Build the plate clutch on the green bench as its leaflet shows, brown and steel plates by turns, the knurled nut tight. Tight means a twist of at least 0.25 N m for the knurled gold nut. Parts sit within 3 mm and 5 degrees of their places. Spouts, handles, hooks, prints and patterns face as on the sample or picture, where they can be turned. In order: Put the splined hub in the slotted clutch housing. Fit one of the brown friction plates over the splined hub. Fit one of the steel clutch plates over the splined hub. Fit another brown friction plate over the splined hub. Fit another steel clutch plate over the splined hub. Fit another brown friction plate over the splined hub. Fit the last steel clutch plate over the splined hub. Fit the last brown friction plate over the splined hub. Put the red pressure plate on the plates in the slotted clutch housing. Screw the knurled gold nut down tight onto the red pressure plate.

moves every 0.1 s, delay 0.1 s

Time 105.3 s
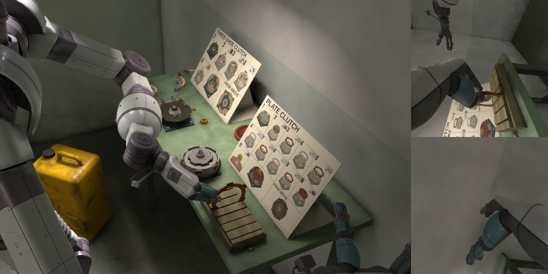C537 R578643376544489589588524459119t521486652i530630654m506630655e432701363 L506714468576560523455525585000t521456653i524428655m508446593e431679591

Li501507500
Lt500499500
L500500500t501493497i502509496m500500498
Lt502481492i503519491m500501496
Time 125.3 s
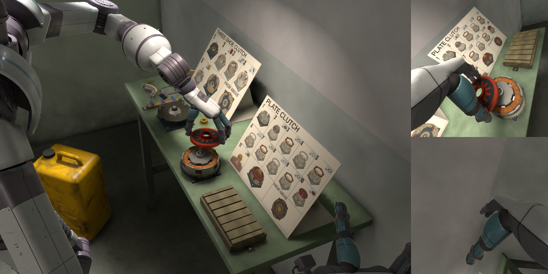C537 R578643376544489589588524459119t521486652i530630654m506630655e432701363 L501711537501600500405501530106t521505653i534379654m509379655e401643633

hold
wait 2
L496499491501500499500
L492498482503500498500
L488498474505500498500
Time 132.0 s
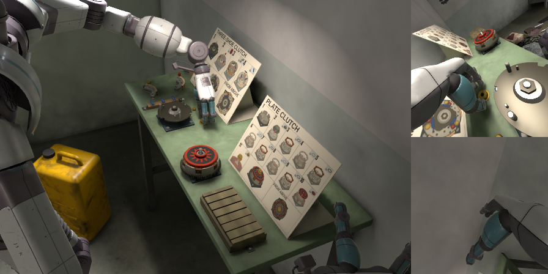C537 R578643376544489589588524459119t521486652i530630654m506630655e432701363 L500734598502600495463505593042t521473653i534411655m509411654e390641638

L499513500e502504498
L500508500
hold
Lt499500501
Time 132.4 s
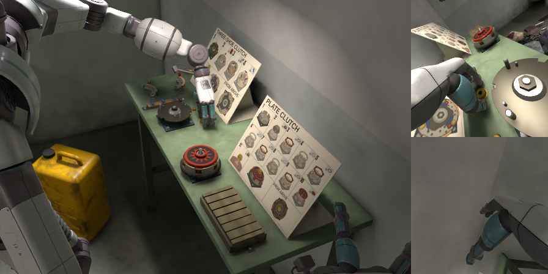C537 R577643375544489589588524459119t521486652i530630654m506630655e432701363 L500736598502600496463504593042t522473653i534411655m509411654e391641637

hold
hold
L499508500
L499508500498500499500t499501501
hold
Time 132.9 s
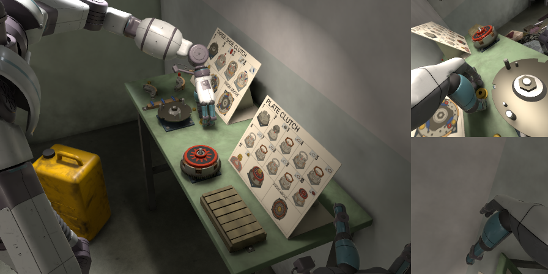C537 R577643375544489589588524459119t521486652i530630654m506630655e432701363 L500736598501600497463503593042t521473653i534411655m509411654e391641637

L500507500
L500502500
L500495500t499502500
L500487501t500502500
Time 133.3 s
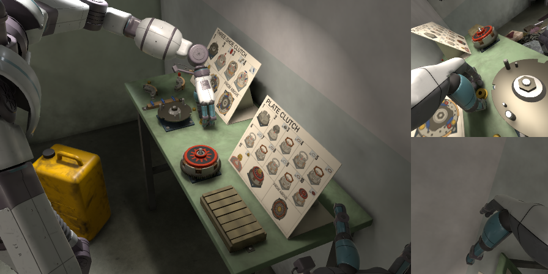C537 R578643376544489589588524459119t521486652i530630654m506630655e432701363 L500736598501600496463504593042t521473654i534411655m509411654e390641638

L500479501t500501500
L500482500498500499500t501499500
L499490499
L499498499498499500500
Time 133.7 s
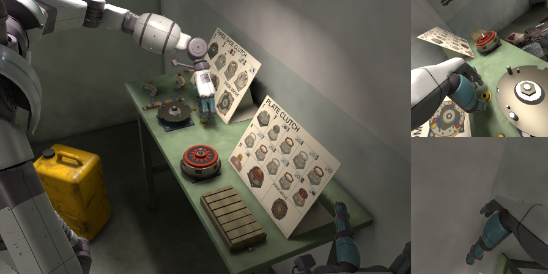C537 R577643376544489589588524459119t521486652i530630654m506630655e432701363 L499729598503600494463506593043t521474654i534411655m509411654e388639639

hold
hold
hold
L500500500
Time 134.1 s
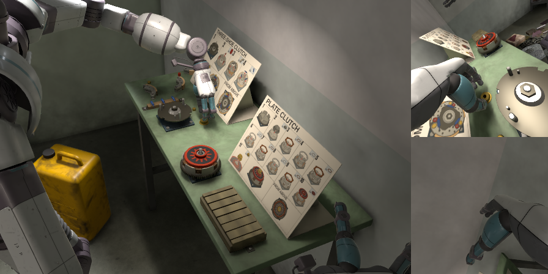C537 R578643376544489589588524459119t521486652i530630654m506630655e432701363 L500728598503600493462507592043t521473654i534411655m509411654e388639639

hold
hold
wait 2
L500508499501501500500
L500515499502501500500
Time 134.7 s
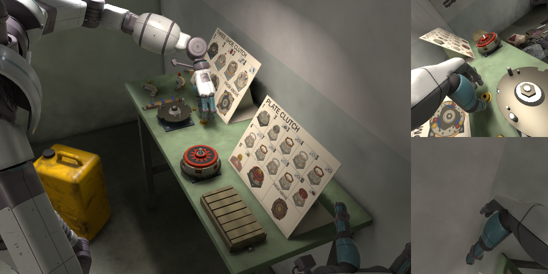C537 R578643376544489589588524459119t521486652i530630654m506630655e432701363 L500729598503600493462507592043t521473654i534411655m509411654e388639639

L500518499e506503498
L500515500501500501500e505502498
L500514501
L499513500
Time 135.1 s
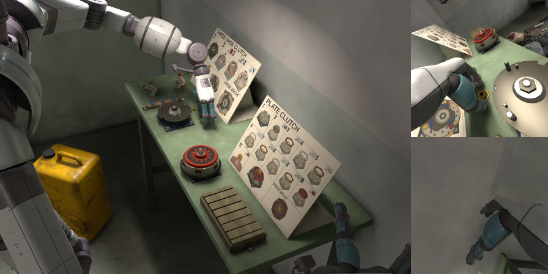C537 R578643376544489589588524459119t521486652i530630654m506630655e432701363 L500735597502600495463505593043t521473654i534411655m509411654e390641638

L499510500
Lt499501500
hold
Lt500501500
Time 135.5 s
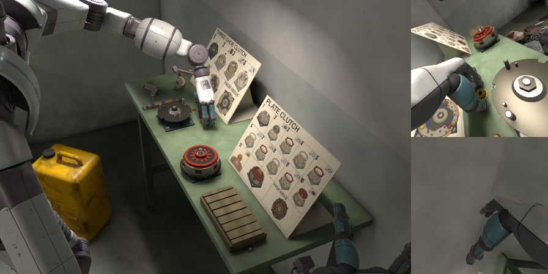C537 R577643375544489589588524459119t521486652i530630654m506630655e432701363 L500736598501600497463504593042t521473653i534411655m509411654e391641637

hold
hold
L500502500
L500495500
L500487500t500502500
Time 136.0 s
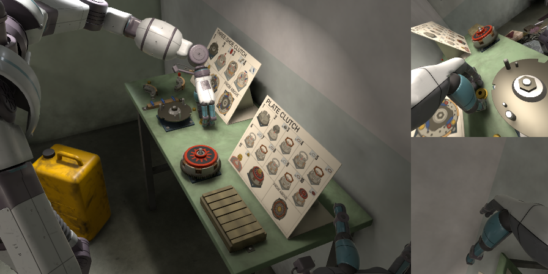C537 R577644376544489589588524459119t521486652i530630654m506630655e432701363 L500736598501600497463503593042t521473653i534411655m509411654e391641638

L500479501t500501500
L499482501499500499500
L499490500498500499500t500499500
L499497500498500499500
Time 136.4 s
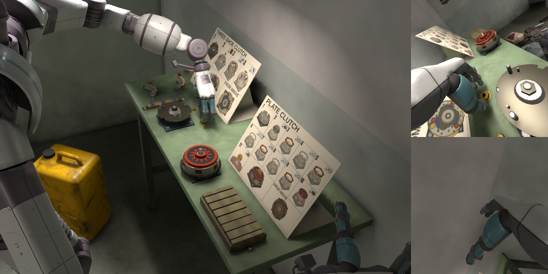C537 R577643376544489589588524459119t521486652i530630654m506630655e432701363 L500729598502600495463505593043t521474653i534411655m509411654e388639639

hold
hold
L500501499
hold
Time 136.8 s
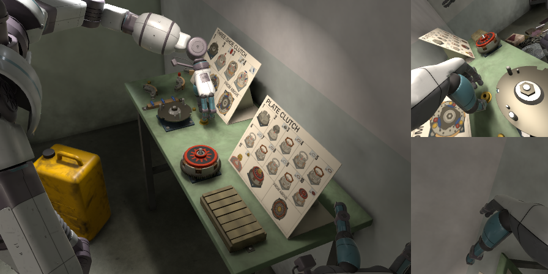C537 R578643376544489589588524459119t521486652i530630654m506630655e432701363 L500729598503600494463507593043t521473653i534411655m509411654e388639639

hold
hold
hold
hold
L500508500501500501500
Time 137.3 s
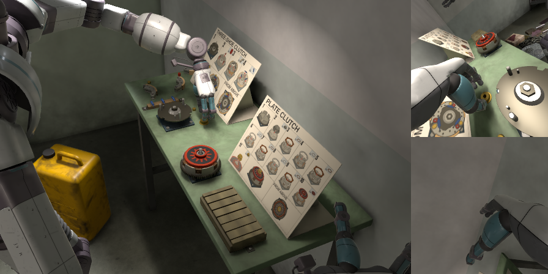C537 R578643376544489589588524459119t521486652i530630654m506630655e432701363 L500729598503600494463507593043t521473653i534411655m509411654e388639639

L501515500e507502498
L501518499501500501500
L501515500
L499514500
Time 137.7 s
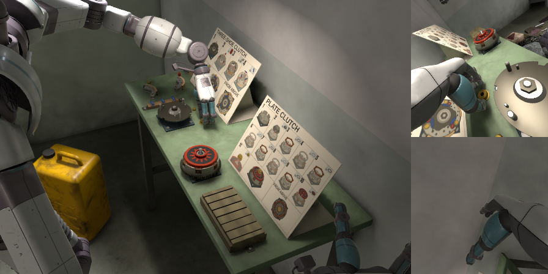C537 R578643376544489589588524459119t521486652i530630654m506630655e432701363 L500735598502600495463505593043t521473653i534411655m509411654e390641638

L499513500
L499509500
hold
Lt501501501
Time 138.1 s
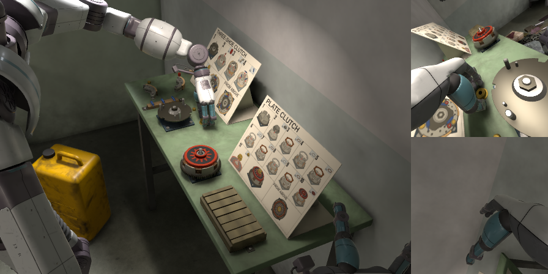C537 R577643375544489589588524459119t521486652i530630654m506630655e432701363 L500736598502600496463504593042t520473653i534411655m509411654e391641637

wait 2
Lt501501501
Lt501502501
hold
L499508500
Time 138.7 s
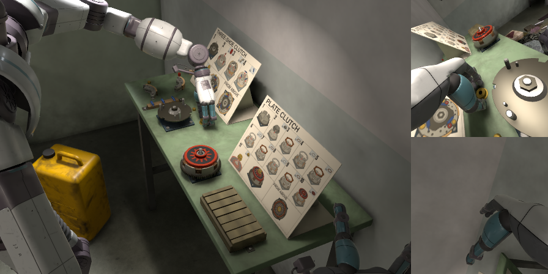C537 R577643375544489589588524459119t521486652i530630654m506630655e432701363 L500736598501600497463503593042t521473653i534411655m509411654e391641637

L499503500
L499496500
L500487500t502503501
L500480501t501501500
L499482500498499499500t500499499
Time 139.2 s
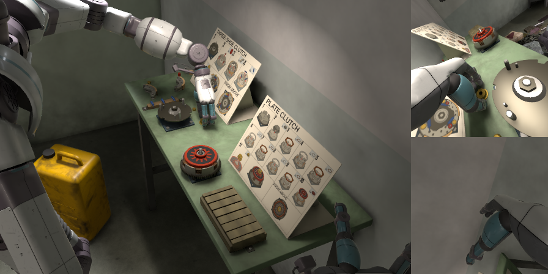C537 R578643376544489589588524459119t521486652i530630654m506630655e432701363 L500733598502600496463505593044t522475654i534411655m509411654e389639638

L498491499t499499499
L499497499
L500500500499500500500
hold
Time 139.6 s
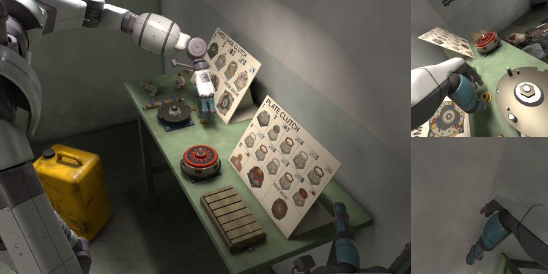C537 R577643376544489589588524459119t521486652i530630654m506630655e432701363 L500728598503600494462506592043t522474653i534411655m509411654e388639639

hold
hold
hold
hold
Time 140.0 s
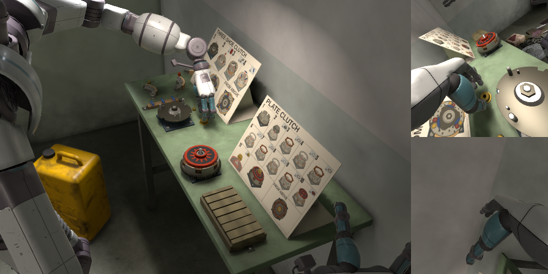C537 R577643376544489589588524459119t521486652i530630654m506630655e432701363 L500729598503600493462507592043t521474653i534411655m509411654e388639639

hold
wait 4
L500508499501501501500
L500515499502501501500
L500518499e506504497
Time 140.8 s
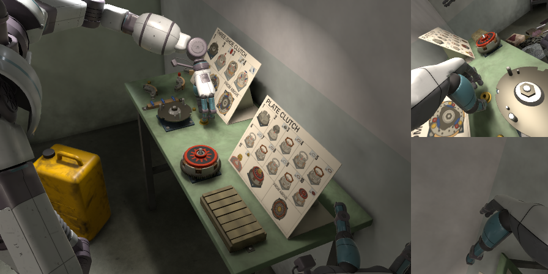C537 R577643376544489589588524459119t521486652i530630654m506630655e432701363 L499731597502600494463506593043t521474653i534411655m509411654e389640638

L501515501e505502498
L501512501
L499513500
L499509500
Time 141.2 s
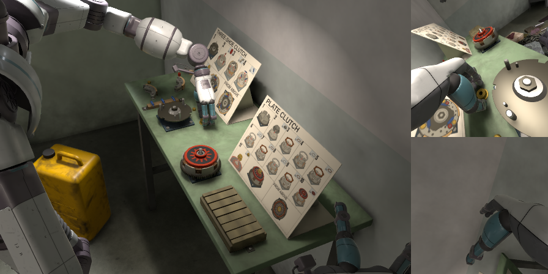C537 R577643376544489589588524459119t521486652i530630654m506630655e432701363 L500736598502600495463505593043t521474653i534411655m509411654e391641638

hold
hold
Lt501500501
hold
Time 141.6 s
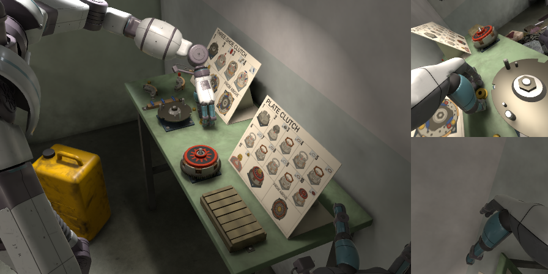C537 R577643375544489589588524459119t521486652i530630654m506630655e432701363 L500736598501600497463503593042t521473653i534411655m509411654e391641637

hold
hold
L499503499
L499496500
L500487500t501501501
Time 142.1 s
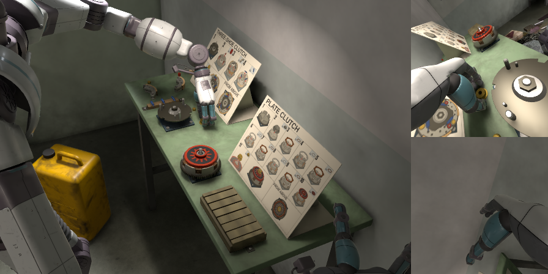C537 R577643376544489589588524459119t521486652i530630654m506630655e432701363 L499736598501600497463503593042t520473653i534411655m509411654e390641638

L501480500
L500482500498500499500
L499490500t500500499
hold
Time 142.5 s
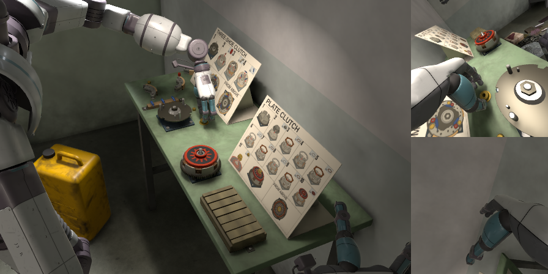C537 R577643376544489589588524459119t521486652i530630654m506630655e432701363 L500729598502600495463506593043t521474654i534411655m509411654e388639639

L501499500499500500500
L500501500
hold
hold
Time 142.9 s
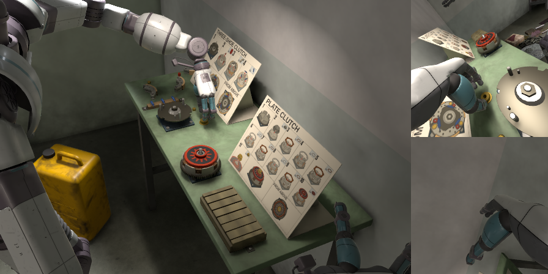C537 R578643376544489589588524459119t521486652i530630654m506630655e432701363 L500729598502600494463507593043t521474653i534411655m509411654e388639639

hold
hold
hold
L500507500501500500500
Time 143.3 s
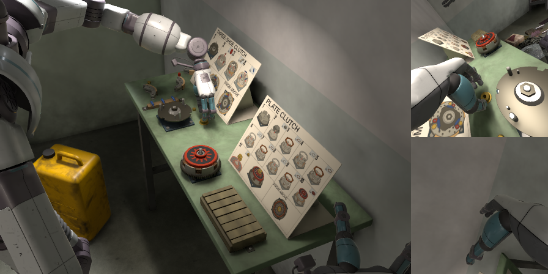C537 R578643376544489589588524459119t521486652i530630654m506630655e432701363 L500729598502600494463507593043t521474653i534411655m509411654e388639639

L499513500
L498515500501499500500
L499513501
L500511501501500500500e504501498
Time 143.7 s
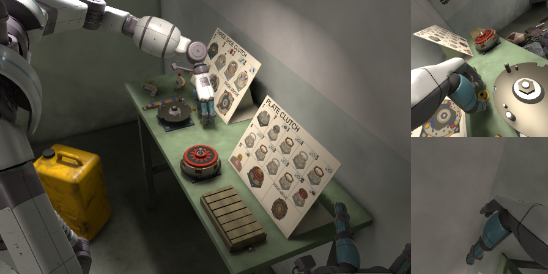C537 R578643376544489589588524459119t521486652i530630654m506630655e432701363 L499734598502600495462506592043t521474653i534411655m509411654e389641638

L500511500
hold
hold
hold
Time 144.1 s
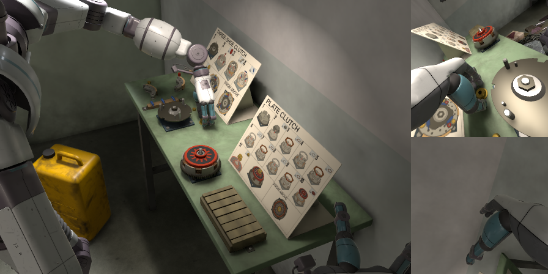C537 R577643376544489589588524459119t521486652i530630654m506630655e432701363 L499736598502600496462505593043t521474653i534411655m509411654e390641638

hold
Lt500499500i500502500m500501500
L500503500499500500500t500496500i500505500m500504500
Li500505500
Li500505500m500504500
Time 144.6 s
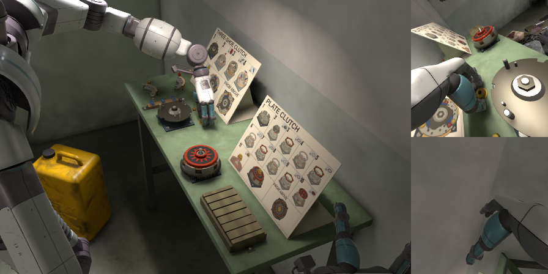C537 R577643376544489589588524459119t521486652i530630654m506630655e432701363 L499736598502600496462505592038t521473653i534415655m509414654e390641638

Lt500496500i500505500m500504500
Lt500496500i500505500m500504500
Lt500495500i500505500m500504500
Lt500495500i500505500m500504500
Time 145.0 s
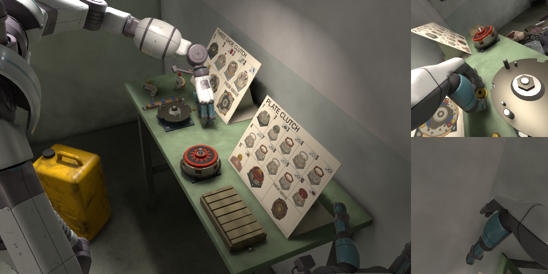C537 R577643376544489589588524459119t521486652i530630654m506630655e432701363 L499736598502600496462504592032t521472653i534421655m509419654e390641638

L500504499t500494500i500505500m500504500
Lt500494500i500506500m500504500
Lt500493500i500506500m500504500
Lt500498499i500500499m500504500
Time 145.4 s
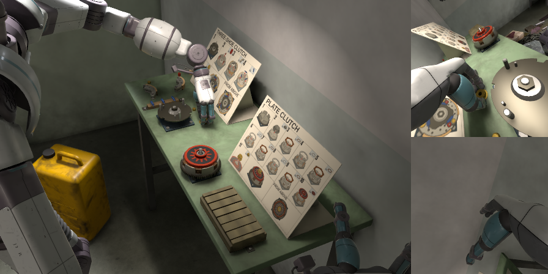C537 R577643376544489589588524459119t521486652i530630654m506630655e432701363 L499736598502600496462504592025t521470654i534426655m509424654e390641638

Lt500498499m500505500
L500504499t500495499i499503499m500499500
Lt501482496i499509498m500505497
Lt501482497m500504498
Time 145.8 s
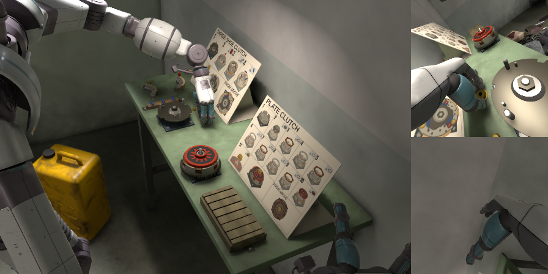C537 R577643376544489589588524459119t521486652i530630654m506630655e432701363 L499736598502600496462504592023t521470653i534427655m509426654e390641638

Lm500505498
Lt502483497i498508498
L500502499t502482496m499506498
L500495498t502481495i498509497
L500484497499498500500
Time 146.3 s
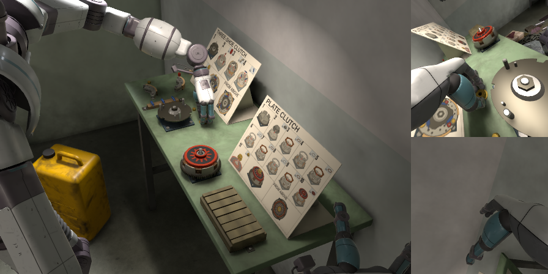C537 R577643376544489589588524459119t521486652i530630654m506630655e432701363 L499736598502600496462505593022t521468653i534427655m509426654e390641638

L501468495499495500500t503480495i498511496m500508496
L500458491500492500500
L498456480500491500500t503479495i498512496e487478508
L498461470500491500500t503478495e490479507
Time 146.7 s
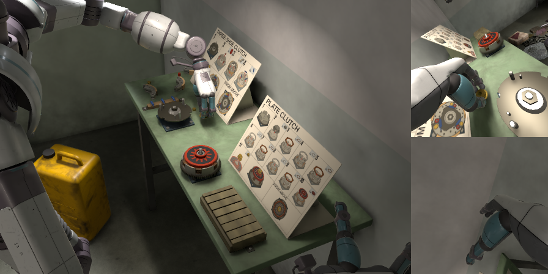C537 R578643376544489589588524459119t521486652i530630654m506630655e432701363 L499722595502600496455505589021t521468653i534427655m509426654e384634641

L499474457499493500500t503477494i497513496m499509497e497487504
L499489447499494500500t503476493i497513495m499509496
L499496443499495500500
L499495443500496499500t504474493i497515495m500510496
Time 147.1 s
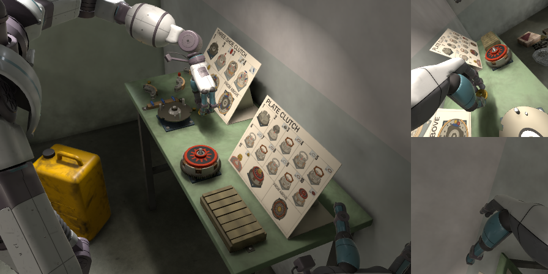C537 R577643376544489589588524459119t521486652i530630654m506630655e432701363 L498713576502600496446505584021t521467653i534427655m508426654e386631641

L498496443500496500500e517499495
L497497442499495500500t504473492i497515494m500511495e521500494
L498495442499495500500t504472492i497516494e523502493
L497498443499495500500t504471491m499512495e525506491
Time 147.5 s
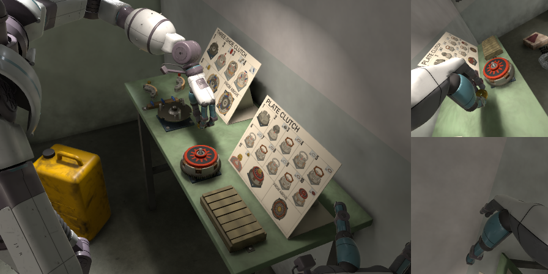C537 R577643376544489589588524459119t521486652i530630654m506630655e432701363 L498711552503600496440505580021t521467653i535427655m509426654e394631639

L499496447500496499500t504470491i496517494
L499496452500496500500t504469490i496517493m499512494
L498498463499497500500
L499498474499498500500t505467489i496518493m499513494
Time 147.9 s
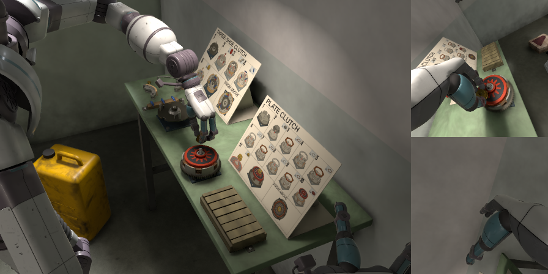C537 R578643376544489589588524459119t521486652i530630654m506630655e432701363 L497710531503600496435505576020t521467653i535427655m509426654e404634634

L499499487
Lt505465488i495518492m499513494
hold
Lt505464487i496520492m499514494
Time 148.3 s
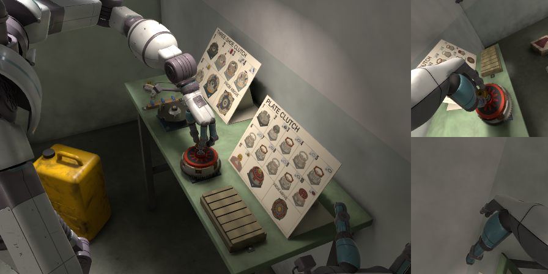C537 R578643376544489589588524459119t521486652i530630654m506630655e432701363 L496709526503600496435505575020t521467653i534427655m508426654e406635633

hold
hold
Lt505464487i495521491m500515493
hold
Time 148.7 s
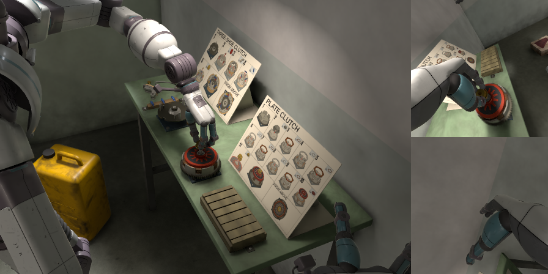C537 R578643376544489589588524459119t521486652i530630654m506630655e432701363 L496709526503600496435505576019t521466653i535427655m508426654e406635633

hold
L499503499500499499500
L499506498
L499507498
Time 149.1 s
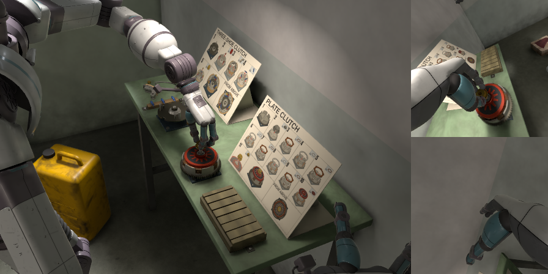C537 R578643376544489589588524459119t521486652i530630654m506630655e432701363 L496710526504600496434506575020t521466653i535427655m508426654e405636633

L500505500
L500504501
L500503501
L501502500
